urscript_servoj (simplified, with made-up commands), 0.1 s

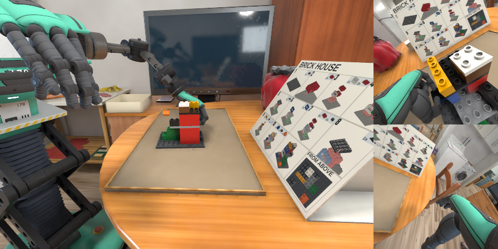R joints 99 50 -71 122 -117 93 -112, 497 -118 240, 0 0 -100, 100 -1 0, 96, tips 15 -12 123, 21 106 124, 4 107 126, -13 107 122, -28 104 102. L joints 91 78 -99 117 44 -54 82, 522 314 39, 6 -15 -99, -93 -38 0, 8, tips 18 -31 106, 18 -62 108, 7 -45 64, -10 -43 57, -21 -42 51. Torso joints 189. Base. Camera 778 -289 287, -40 85 -34, 91 42 -3
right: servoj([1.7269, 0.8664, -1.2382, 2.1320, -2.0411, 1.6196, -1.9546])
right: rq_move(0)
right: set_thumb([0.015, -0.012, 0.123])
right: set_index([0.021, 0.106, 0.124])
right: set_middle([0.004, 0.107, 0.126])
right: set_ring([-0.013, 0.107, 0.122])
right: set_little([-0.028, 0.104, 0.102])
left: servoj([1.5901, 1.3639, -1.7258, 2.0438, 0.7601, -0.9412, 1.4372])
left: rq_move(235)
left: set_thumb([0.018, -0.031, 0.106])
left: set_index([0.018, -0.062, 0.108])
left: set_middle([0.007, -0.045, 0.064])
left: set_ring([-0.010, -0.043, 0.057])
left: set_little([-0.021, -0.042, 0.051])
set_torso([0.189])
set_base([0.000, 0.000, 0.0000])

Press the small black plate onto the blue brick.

right: servoj([1.7268, 0.8623, -1.2395, 2.1249, -2.0419, 1.6186, -1.9575])
left: servoj([1.5701, 1.3460, -1.7350, 2.0171, 0.7553, -0.9218, 1.4437])
left: rq_move(255)
left: set_thumb([0.017, -0.035, 0.105])
left: set_index([0.019, -0.055, 0.105])
left: set_middle([0.007, -0.045, 0.063])
left: set_ring([-0.010, -0.043, 0.056])
left: set_little([-0.021, -0.042, 0.052])
set_base([0.000, 0.000, -0.0004])
